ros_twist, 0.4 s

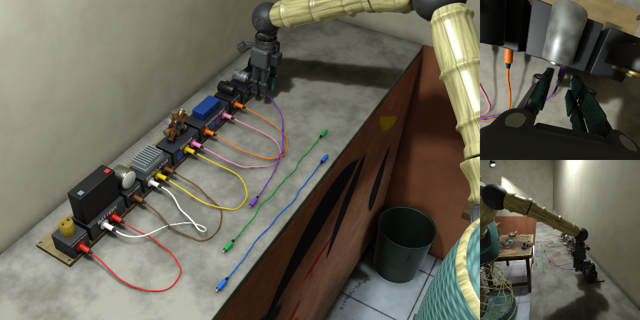R 761 -675 1077, 2 -1 -100, -18 -98 0, 33. Base. Camera 286 649 2053, 28 -68 -67, -92 -39 0

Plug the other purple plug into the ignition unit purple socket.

twist: {linear: {x: -0.091, y: 0.167, z: 0.049}, angular: {x: 0.00, y: 0.02, z: 0.68}}
gripper: {position: 0.032}
cmd_vel: {linear: {x: 0.000, y: 0.000}, angular: {z: -0.003}}
